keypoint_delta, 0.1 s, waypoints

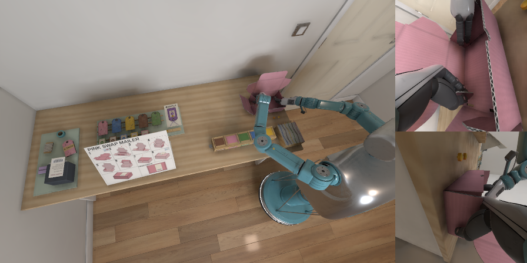R 628 1118 782, -17 62 77, -98 -4 -18, 14, tips 10 37 123, 21 63 124, 4 68 124. L 448 1121 757, -29 93 23, -62 0 -78, 0, tips 11 -37 123, 21 -47 124, 3 -51 124. Base. Camera 1151, 2 91 41, 100 -2 0

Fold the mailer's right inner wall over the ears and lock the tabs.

R501521501488495501515496506t506511497i501495499m500499500 L500502502500501500500501500t508471487i498517491m502509495 B500500500
